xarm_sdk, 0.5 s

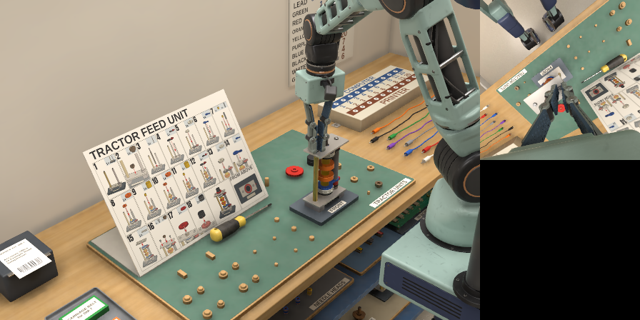R 420 -43 1009, 1 2 -100, 35 94 2, 9. Base. Camera -379 981 1748, 62 -59 -52, -71 -70 -4
arm.set_servo_cartesian([419.6, -42.7, 1009.2, 179.0, 0.2, 159.6])
arm.set_gripper_position(57)
base.move(0.0, 0.0, 0.0)

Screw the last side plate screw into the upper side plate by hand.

arm.set_servo_cartesian([419.7, -41.6, 1008.8, 179.6, 0.4, 153.1])
arm.set_gripper_position(2)
